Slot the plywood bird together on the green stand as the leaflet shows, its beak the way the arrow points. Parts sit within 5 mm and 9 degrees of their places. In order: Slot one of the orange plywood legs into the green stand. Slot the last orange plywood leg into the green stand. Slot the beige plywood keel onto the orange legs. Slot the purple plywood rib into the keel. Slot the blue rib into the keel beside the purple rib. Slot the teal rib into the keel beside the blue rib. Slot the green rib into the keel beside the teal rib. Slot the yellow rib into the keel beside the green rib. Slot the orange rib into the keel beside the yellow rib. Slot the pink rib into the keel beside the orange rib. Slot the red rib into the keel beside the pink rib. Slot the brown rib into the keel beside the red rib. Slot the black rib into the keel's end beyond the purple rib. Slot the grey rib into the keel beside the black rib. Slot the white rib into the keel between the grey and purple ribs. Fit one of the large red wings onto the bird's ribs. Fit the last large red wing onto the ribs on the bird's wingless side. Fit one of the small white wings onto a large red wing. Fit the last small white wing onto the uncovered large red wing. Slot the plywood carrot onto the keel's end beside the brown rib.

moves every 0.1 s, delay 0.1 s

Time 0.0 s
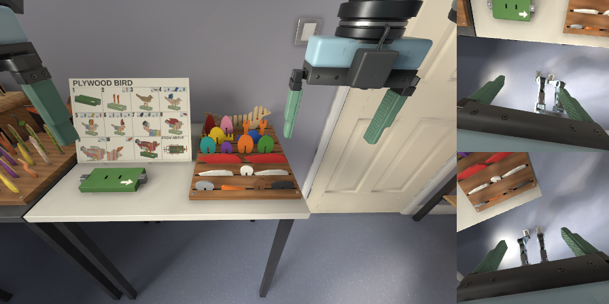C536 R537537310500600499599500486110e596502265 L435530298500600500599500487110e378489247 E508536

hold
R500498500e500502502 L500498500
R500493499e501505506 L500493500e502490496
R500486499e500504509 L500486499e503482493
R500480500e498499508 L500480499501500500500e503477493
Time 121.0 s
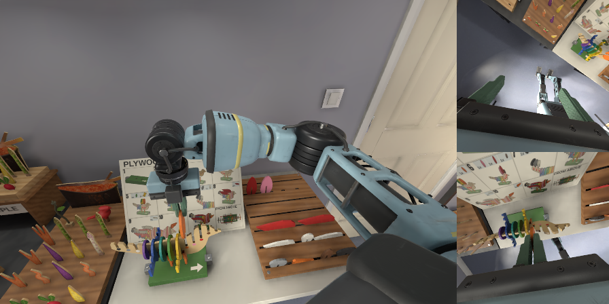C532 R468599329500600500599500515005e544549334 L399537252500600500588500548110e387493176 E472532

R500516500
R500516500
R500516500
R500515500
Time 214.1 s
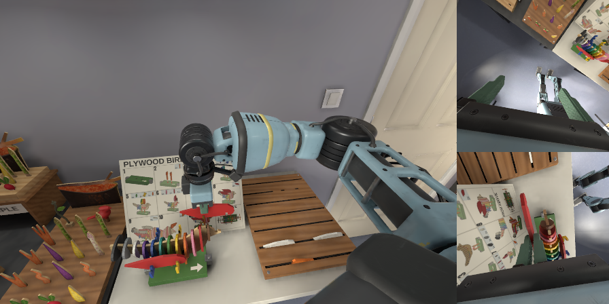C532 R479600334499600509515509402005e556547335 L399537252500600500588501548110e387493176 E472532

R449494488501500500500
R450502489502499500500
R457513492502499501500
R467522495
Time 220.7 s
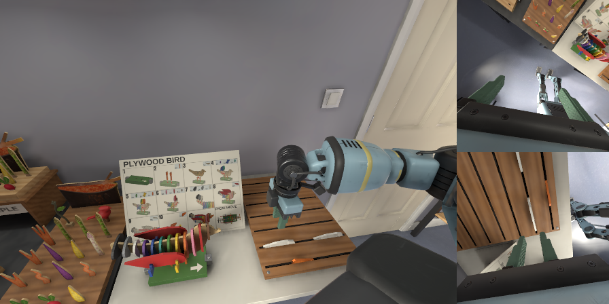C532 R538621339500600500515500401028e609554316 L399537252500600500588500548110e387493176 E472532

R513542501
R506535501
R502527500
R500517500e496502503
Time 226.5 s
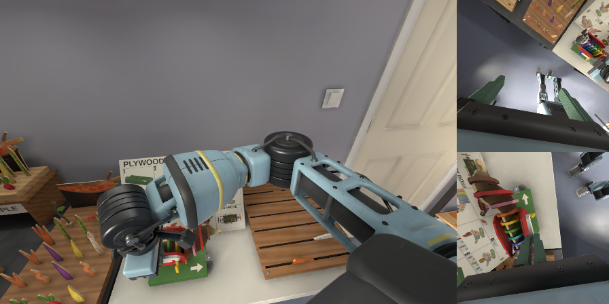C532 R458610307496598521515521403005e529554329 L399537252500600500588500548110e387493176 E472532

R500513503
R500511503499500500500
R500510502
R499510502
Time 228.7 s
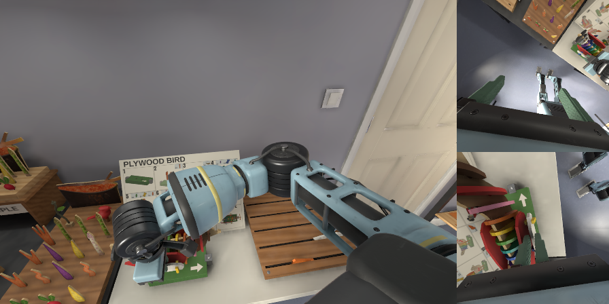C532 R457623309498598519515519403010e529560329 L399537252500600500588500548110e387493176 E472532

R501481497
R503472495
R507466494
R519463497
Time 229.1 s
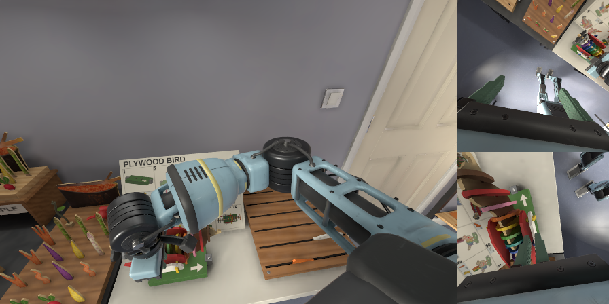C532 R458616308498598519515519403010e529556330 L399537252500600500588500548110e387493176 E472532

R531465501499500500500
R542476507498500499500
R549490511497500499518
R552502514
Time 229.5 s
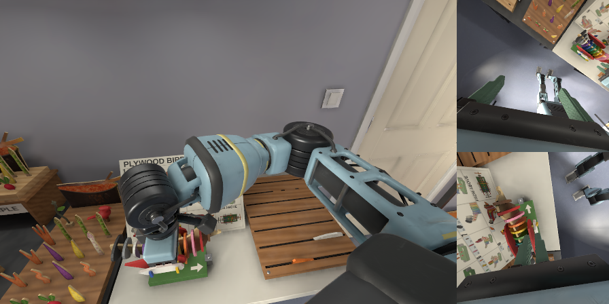C532 R470602308497598518515518403010e540549333 L399537252500600500588500548110e387493176 E472532

R551508516498500499500
R550512516498500499500e559504498
R550513516498500499500
R550513516498500499500
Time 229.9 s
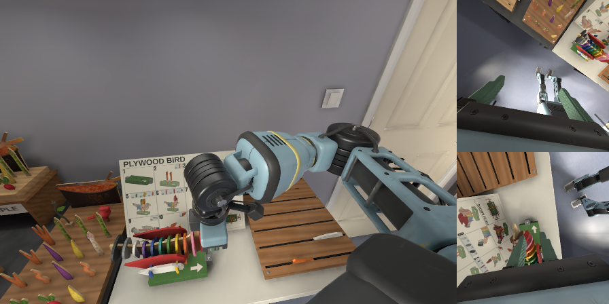C532 R493604315498599514515514402028e565551334 L399537252500600500588500548110e387493176 E472532

R550513516497500499500
R550513517
R549513517498500500500
R549513516498500500500
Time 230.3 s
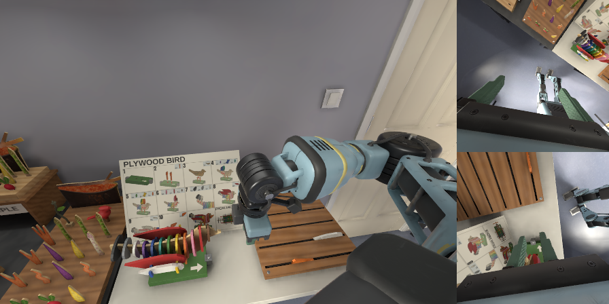C532 R514610322499599511515511402028e591553327 L399537252500600500588500548110e387493176 E472532

R550513516498500499500
R550513516498500499500
R550513516498500499500
R550513516498500499500
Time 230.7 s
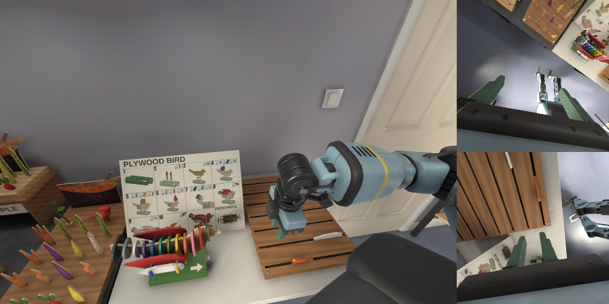C532 R536616329499600508515508401028e612554314 L399537252500600500588500548110e387493176 E472532

R550513516498500499500
R550513516498500500500
R549513516498500500500
R549514516498500499500
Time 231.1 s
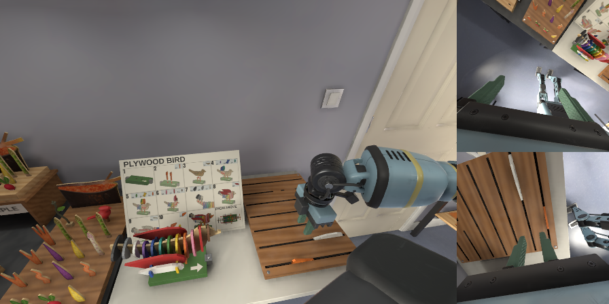C532 R558621336499600505515505401028e626552299 L399537252500600500588500548110e387493176 E472532

R548517515498499499500
R546520514498500500500e509500485
R542523514498500500500e505501491
R532525511e501502498
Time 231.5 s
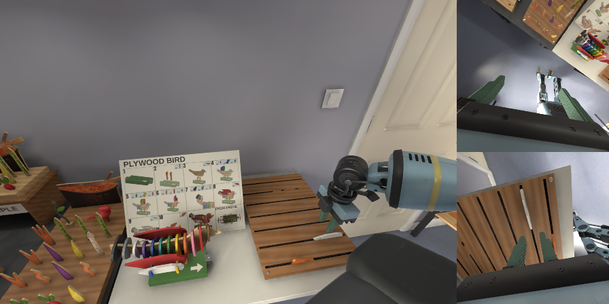C532 R579628342500600501516501401028e631550290 L399536252500600500588500548110e388493176 E472532

R522524508500500499500e499501503
R512523503e498503506
R505516502500500500500e497502504
R501510501e497502503
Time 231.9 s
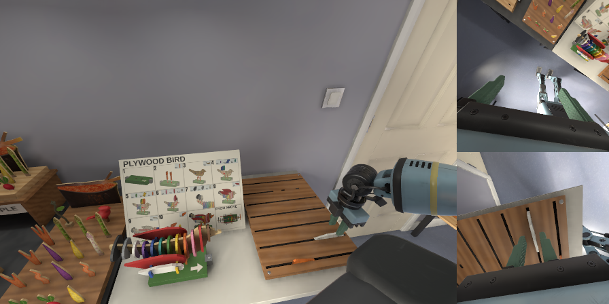C532 R590638345500600500516500401028e631550290 L399536252500600500588500548110e388493176 E472532

R500505500e498501502
R500503500e500500501
Re499500500
hold
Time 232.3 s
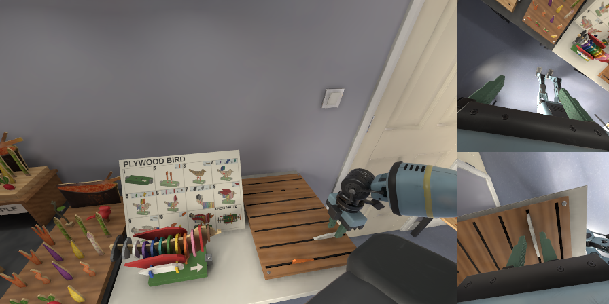C532 R590642346500600500516500401028e630551291 L399537252500600500588500548110e387493176 E472532

hold
hold
R498505500
R497510500
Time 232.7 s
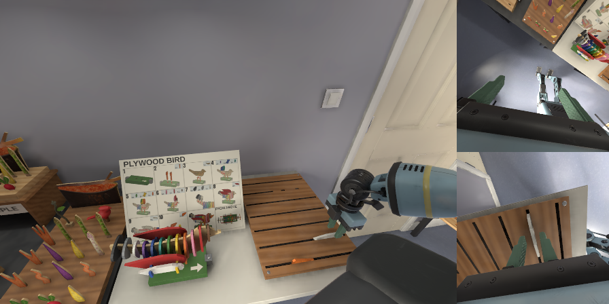C532 R590642346500600500516500401028e630551292 L399537252500600500588500548110e387493176 E472532

R498510500
R499507500
R500504499
R500502499
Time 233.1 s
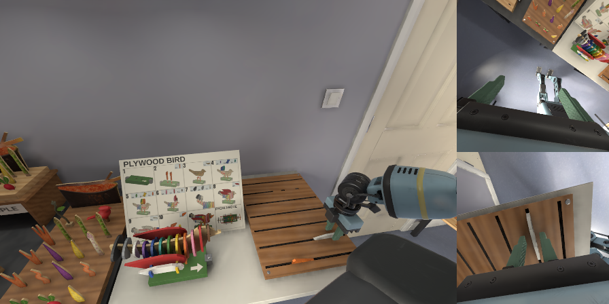C532 R589646346500600500516500401028e629552293 L399537252500600500588500548110e387493176 E472532

R500501500
hold
hold
R500500500500500500472
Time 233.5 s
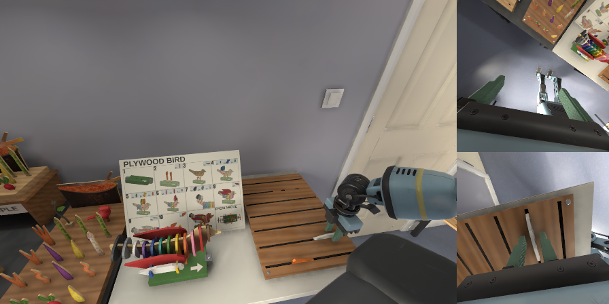C532 R589647346500600500516500401028e629552294 L399537252500600500588500548110e387493176 E472532

hold
hold
hold
R500499500
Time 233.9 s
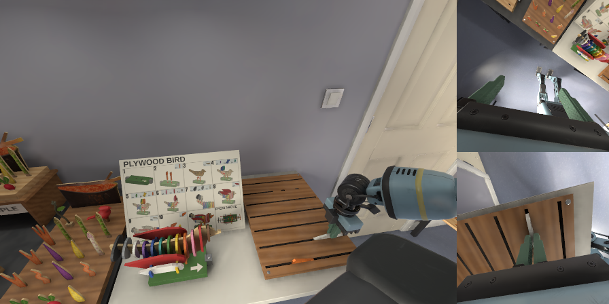C532 R589647346500600500516500401005e629552294 L399537252500600500588500548110e387493176 E472532

R500494500
R500488500
R500485500
R498482500
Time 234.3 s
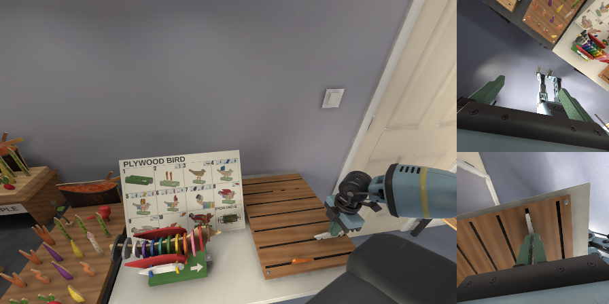C532 R589643346500600500516500401005e630552293 L399537252500600500588500548110e387493176 E472532

R490476500
R479471499
R466471498499500500500
R455475497
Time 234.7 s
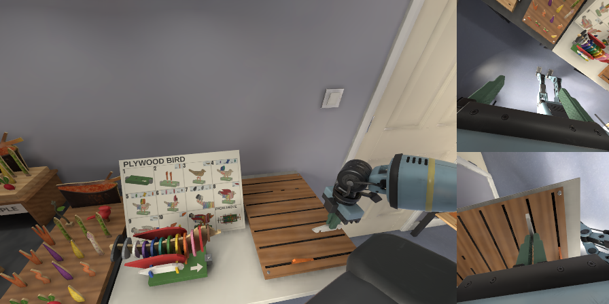C532 R583632346500600500516500401005e630551291 L399537252500600500588500548110e387493176 E472532

R449480497498501499500
R448484497
R447486497499500500500e476502532
R447487497e471501533
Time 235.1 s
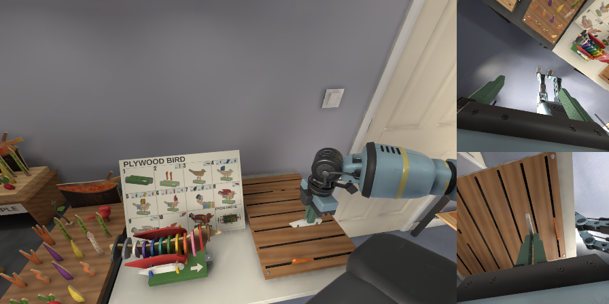C532 R561624344501600497515497401005e624553302 L399537252500600500588501548110e387493176 E472532

R446487497499500500500
R446489496498500500500
R446489497
R446488497499500501500
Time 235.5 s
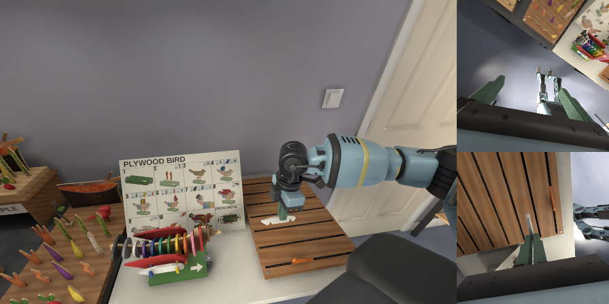C532 R537619343501600496515496401005e610554316 L399537252500600500588501548110e387493176 E472532

R447488497498500501500
R446488497e453497524
R446489496499500500500e451495522
R447488497499500500500
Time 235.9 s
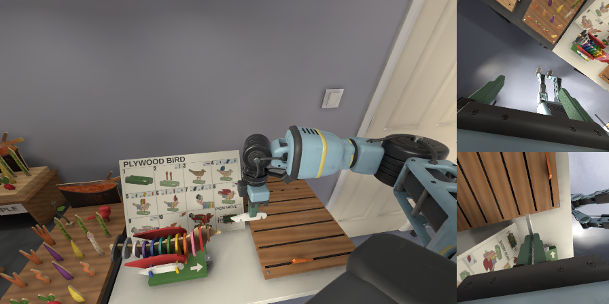C532 R514613342501600494515494401005e591554328 L399537252499600500588501548110e387493176 E472532

R447489496
R446487497499500500500
R447489496
R447488497499500500500
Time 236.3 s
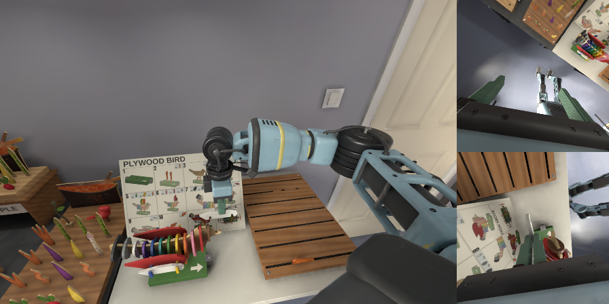C532 R491608340502600492515492402005e569552334 L399536252499600500588501548110e388493176 E472532

R446489497
R447490497499500500500
R451493496
R456496496499500501500
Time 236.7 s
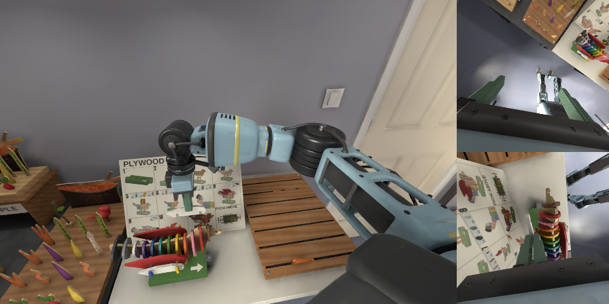C532 R467603338502599490515490402005e545550334 L399536252500600500588501548110e388493176 E472532

R465501497
R476506498
R488510499500500500500
R496510499
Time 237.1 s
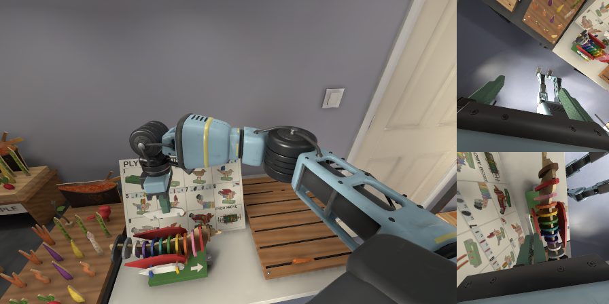C532 R454604337502599489515489402005e529551330 L399536252500600500588501548110e388493176 E472532

R500508499
R500505499
R500503500
hold
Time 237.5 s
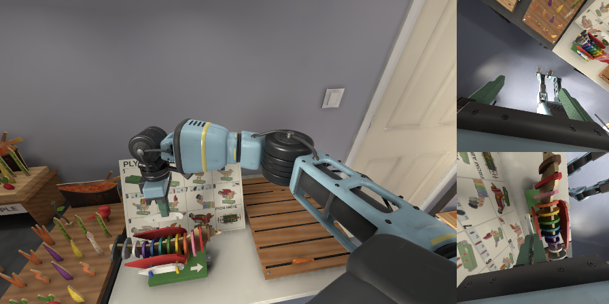C532 R453607337502599489515489402005e528552329 L399536252500600500588500548110e387493176 E472532

hold
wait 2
R500501502498500500500
R500502503496500499500
R499502504496500499500
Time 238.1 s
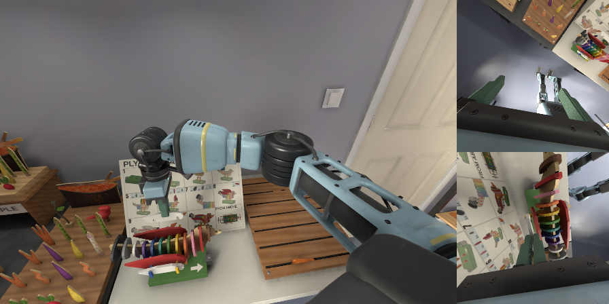C532 R453608337502599488515488402005e528553329 L399536252500600500588500548110e387493176 E472532

R498502504496500499500
R499505502
R500508501498500500500
R500510500
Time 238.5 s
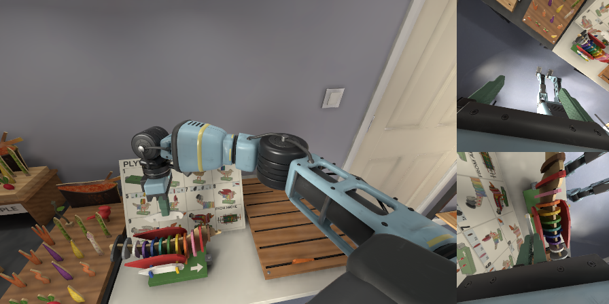C532 R453609338503598483515482403005e526554328 L399536252500600500588500548110e388493176 E472532

R500510499
R500511498
R500510498
R500510499
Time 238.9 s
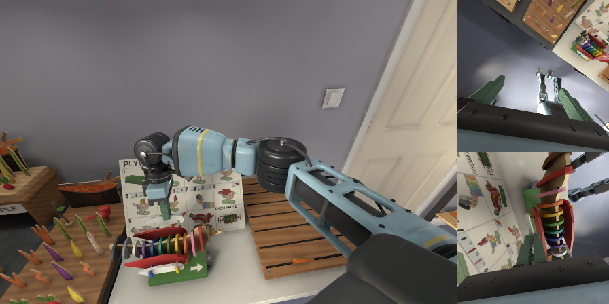C532 R453614338503598482515481403005e525557328 L399536252500600500588500548110e388493176 E472532

R500509499
R501510498
R500510498
R500509499
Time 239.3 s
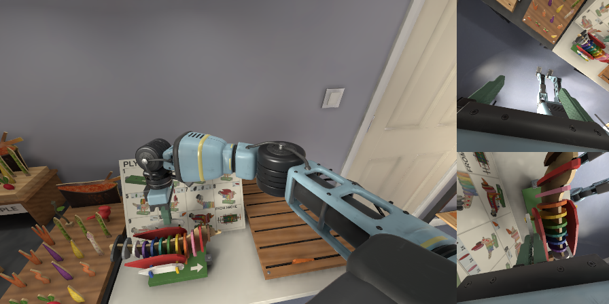C532 R453618337503598482515481403005e526559328 L399536252500600500588500548110e388493176 E472532

R500508499
R500507499499500500500
R500505500498500499500
R500503501498500499500
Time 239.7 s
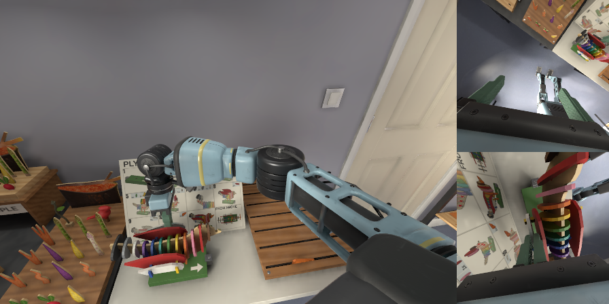C532 R453622337503598481515481403005e525561328 L399536252500600500588500548110e388493176 E472532

R500502501498500500500
R500502501498500500500
R500502501498500500500
R500501501498500500500
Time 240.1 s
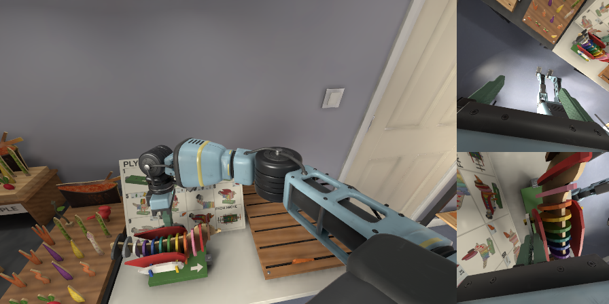C532 R453623337504597478515478404005e524562327 L399536252500600500588500548110e388493176 E472532

R500501501
R500501501499500500500
hold
hold
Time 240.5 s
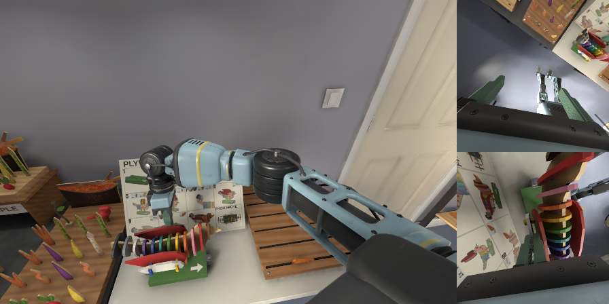C532 R453623338504597476515475404005e524562326 L399536252500600500588500548110e388493176 E472532

hold
R500500501500500499510
R499500502500500499505
R499500501
R500498500
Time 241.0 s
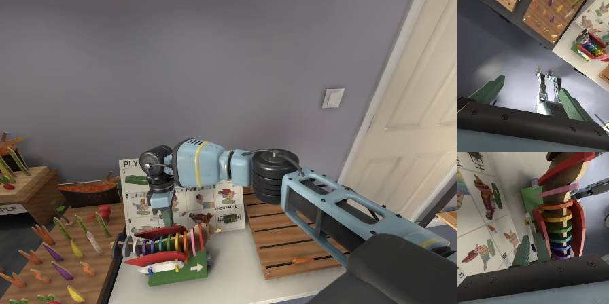C532 R453623338505597475514475404011e523562326 L399536252500600500588500548110e387493176 E472532

R500490502
R500480505
R501469507
R503461507
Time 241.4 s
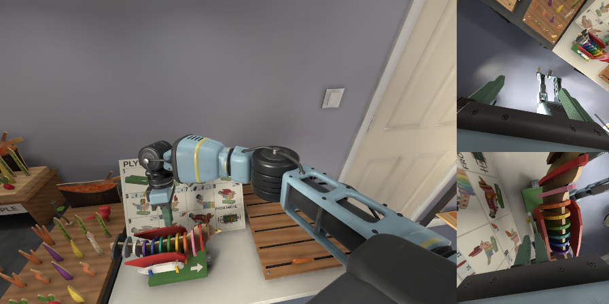C532 R453619339505597476514475404010e522560326 L399536252500600500588500548110e387493176 E472532

R511455505501500501500
R522455501502500501518e528474511
R535467493503500500500
R544482485504500500500
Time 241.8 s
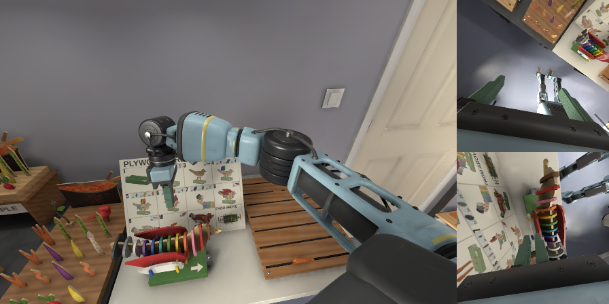C532 R458601341504597477515477404012e529550330 L399537252500600500588500548110e388493176 E472532

R550498482504500500500
R552504483504500501500
R553511485503500501500
R553516488503500500500
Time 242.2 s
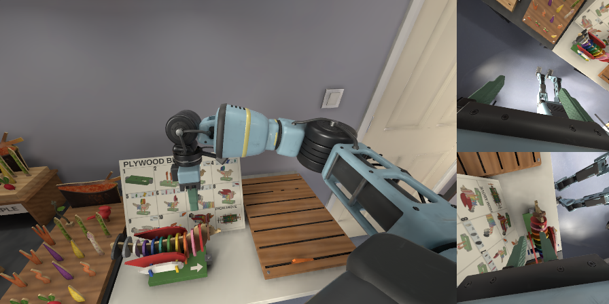C532 R478597335503599484515484402028e553549335 L399537252500600500588500548110e387493176 E472532

R553520490503500500500
R552522491503500500500
R552523493503500500500
R551525494503500500500
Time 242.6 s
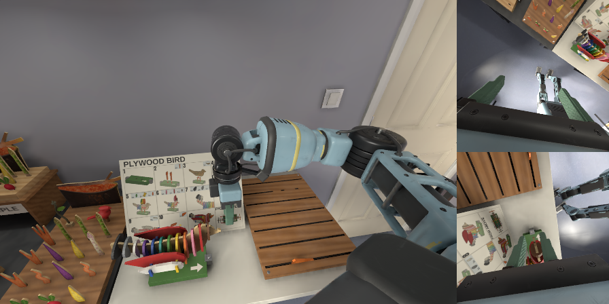C532 R501605330502599489515489402028e577552332 L399537252500600500588500548110e387493176 E472532

R551525495503500500500e550504479
R550525495503500501500
R550526495503500501500
R549527495503500500500
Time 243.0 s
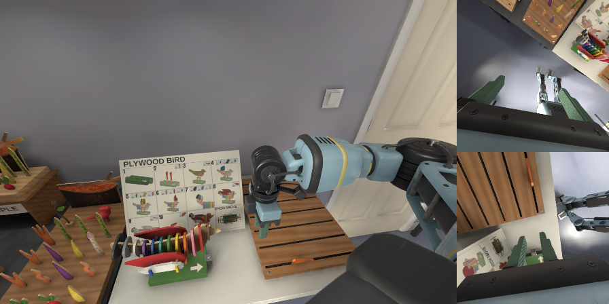C532 R524616327501600494515494401028e599555323 L399537252500600500588500548110e387493176 E472532

R547530496503500500500
R544532496502500500500
R536533497502500500500
R527532497
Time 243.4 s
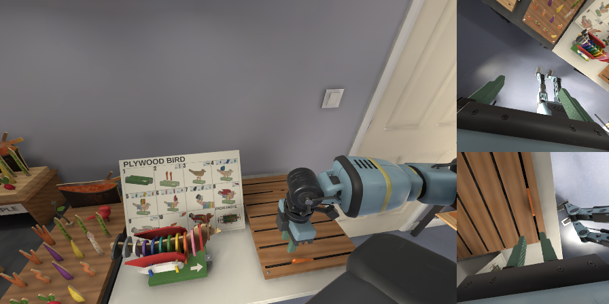C532 R544629325500600498515498401028e617556309 L399537252500600500588500548110e387493176 E472532

R516527499
R507521500501500500500
R502513500
R500507500
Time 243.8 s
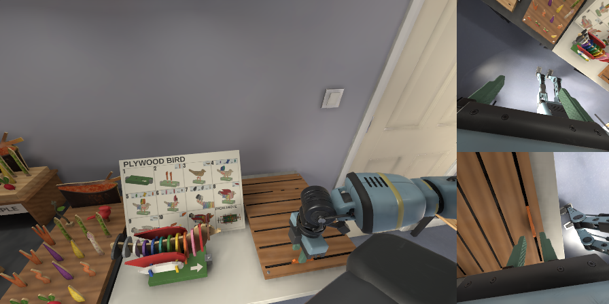C532 R552641325500600500515500401028e621557305 L399537252500600500588500548110e387493176 E472532

R500503500
R500502500
hold
hold
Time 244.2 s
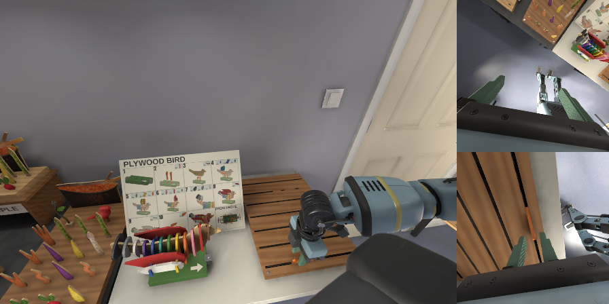C532 R552643325500600500515500401028e620558305 L399537252500600500588500548110e387493176 E472532

hold
R500507500
R501513500499500500500
R501513500
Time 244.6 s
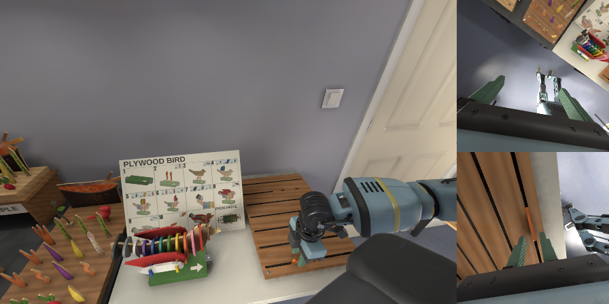C532 R552645325500600500515500401028e620558306 L399537252500600500588500548110e387493176 E472532

R500509500
R500506499
R500503499
R500501500
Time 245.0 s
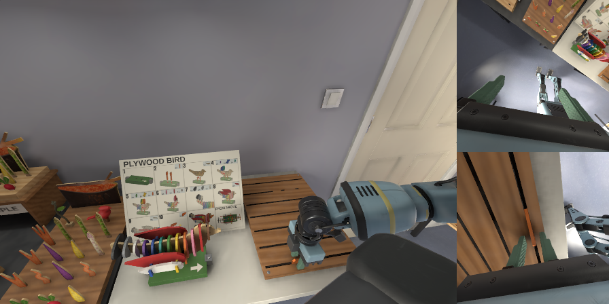C532 R553649324500600499515499401028e619560307 L399537252500600500588500548110e387493176 E472532

hold
R500500500500500500472
R500500500
hold
hold
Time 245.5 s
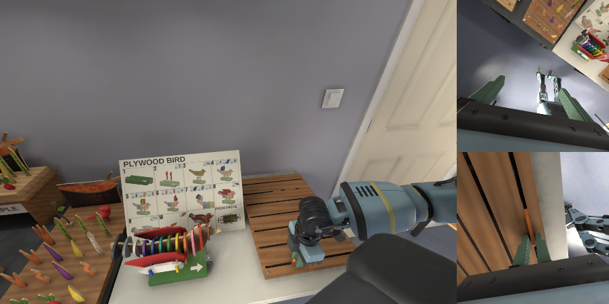C532 R552649324500600499515499401006e619560307 L399537252500600500588500548110e387493176 E472532

R500499500
R500494500
R500489500
R500485500500499500500
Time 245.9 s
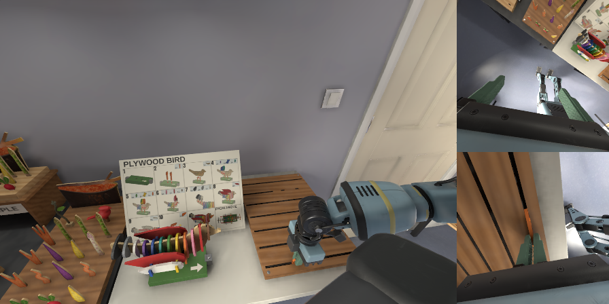C532 R553648324500600499515499401005e619559306 L399537252500600500588500548110e387493176 E472532

R498482500500498500500
R491479500500493500500
R484477500500488500500
R478477501500485500500e487497514
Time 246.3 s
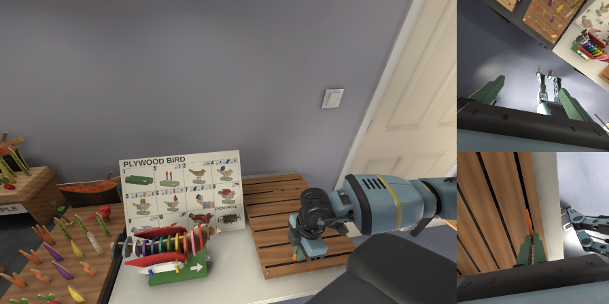C532 R551640324500600499520499402005e620558306 L399537252500600500588500548110e387493176 E472532

R475479500500483500500
R474480500500481500500
R474482500500481500500
R474483500500482500500
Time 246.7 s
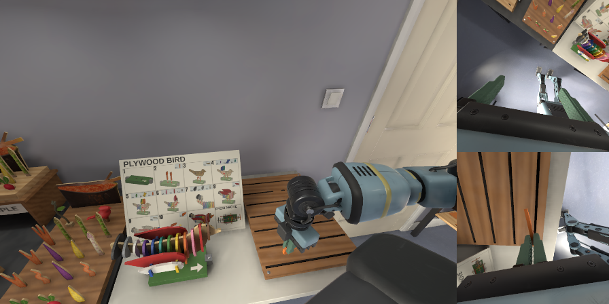C532 R541630324500600500544500410005e614557312 L399537252500600500588500548110e387493176 E472532

R474483500500482500500
R474483500500481500500
R474483500500481500500
R475484500500482500500
